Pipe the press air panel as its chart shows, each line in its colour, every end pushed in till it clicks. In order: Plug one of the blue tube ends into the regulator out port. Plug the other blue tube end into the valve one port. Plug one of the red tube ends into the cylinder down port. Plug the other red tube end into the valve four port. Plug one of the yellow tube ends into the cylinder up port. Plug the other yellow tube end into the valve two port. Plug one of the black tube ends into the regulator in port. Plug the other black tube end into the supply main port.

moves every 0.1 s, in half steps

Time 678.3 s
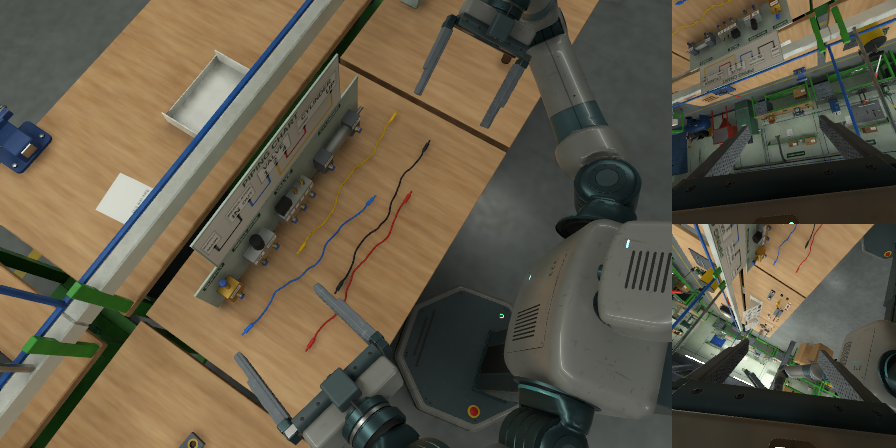C572 R547697364457550425590530468128e611736439 L477671267436543564427493432128e497694162

hold
hold
hold
hold
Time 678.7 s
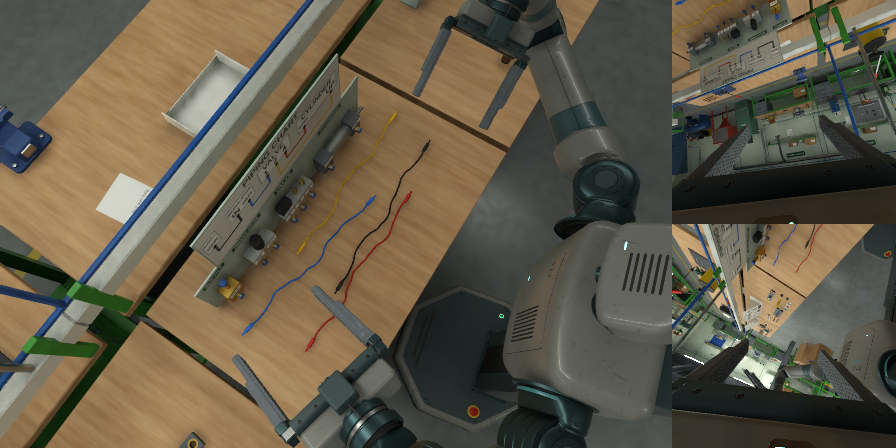C572 R547697364457550425590530468128e611736439 L477671267436543564427493432128e497694161

hold
hold
R480480508492508502460 L490500498506494496460
R456462519484516506460 L480502500514488492460
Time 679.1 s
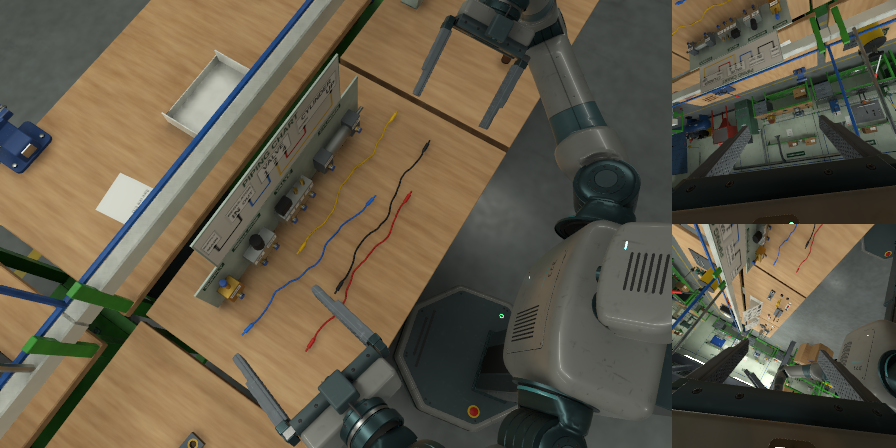C572 R546696364456550425590530467126e611736439 L477671267436543564427494432113e497694162

R431446526472522509460 L466504503522482489460
R417442524464524511460 L456508505526480487460
R410444520460524511460 L448514505530476487461
R408446514456522511478 L444518505530476485500
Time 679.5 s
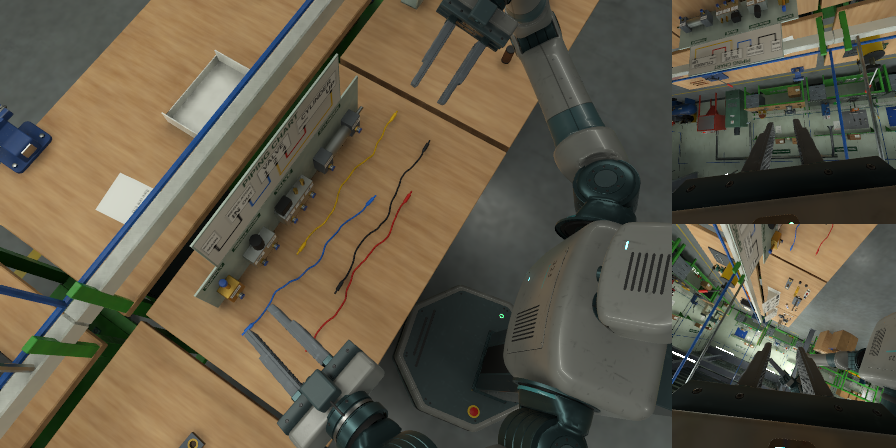C572 R534688369444534424583527451046e608739438 L470672268432539562435509424034e496697162

R412450510454520513500 L444524505530474487500
R416454506454518515500 L442526505530476487500
R424458508454518517500 L442532507532474487500
R428460508454516517500 L440536507532474487500
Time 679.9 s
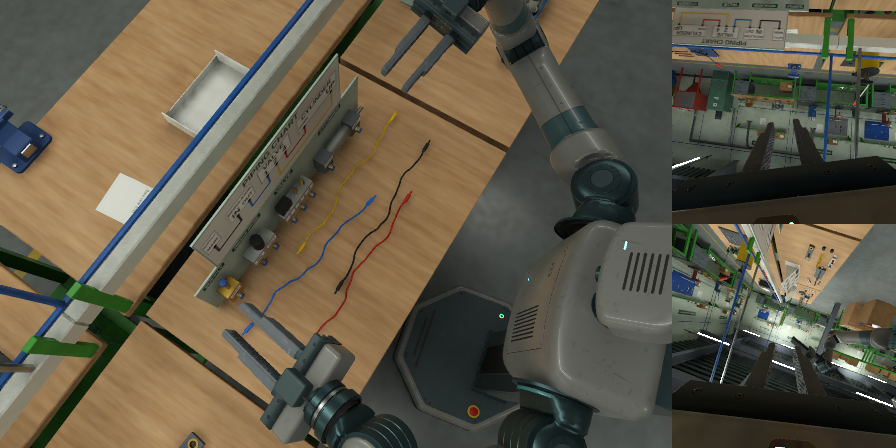C572 R519680370435510425576519437034e603747436 L460676269427534559448527419034e494702162

R434464512452514517500 L442542507532474487500
R438466515452514517500 L442546507530474489500
R444470517452512517500 L442552507532476489500
R452474519452512519500 L444556505532476489500
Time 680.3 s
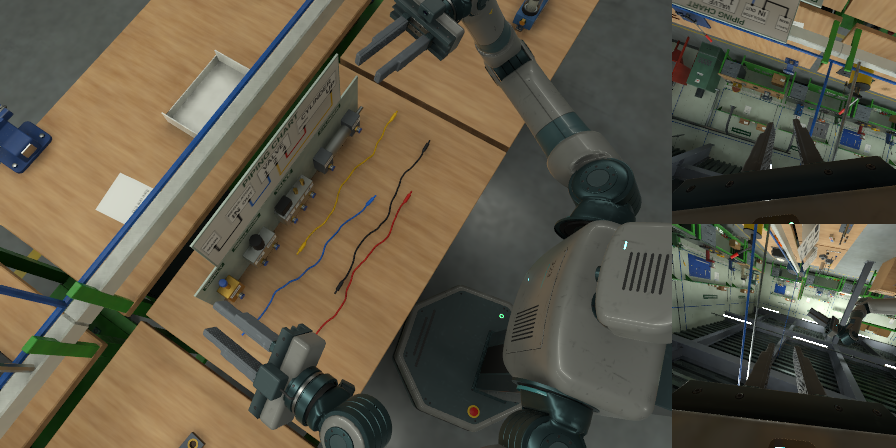C572 R508675373430484431569507428034e599757432 L450684270421530553463545419034e491709164

R459478521454510519500 L446562505532476489500
R465480525453510521500 L448564503532474491500
R471484529454510519500 L452568503532474491500
R477488533452510519500 L456570503532476491500
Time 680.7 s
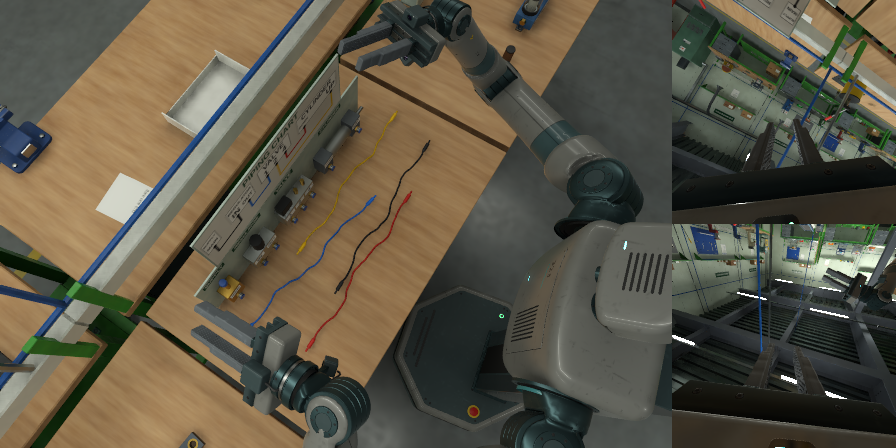C572 R501672377429459442565494424034e595770425 L440695271416526547477562425034e489718166

R487492536452508519500 L460574503532476491500
R493496538451508521500e476584435 L462576501534476491500
R499502542453508521500e476584431 L466578497534476491500
R503508546453508521500 L470580495534476491500
